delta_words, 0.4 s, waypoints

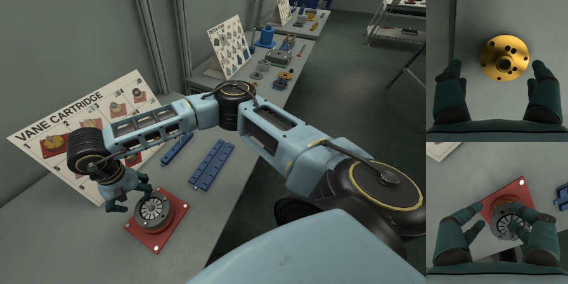R -226 466 189, 0 100 0, 87 -1 50, 46, tips 18 -31 131, 19 31 131, -19 31 131, -19 -31 131. L -580 525 -182, 0 100 0, 18 0 98, 112, tips 18 66 131, 19 -66 132, -19 -66 132, -19 66 131. Base. Camera 572, 0 76 65, 100 0 0

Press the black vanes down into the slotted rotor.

R right 19 up 32 near 10 ccw 2 close 1t500499500i500500500m500500500r500500500 L right 0t500500500i500499500r500500500 B500500500
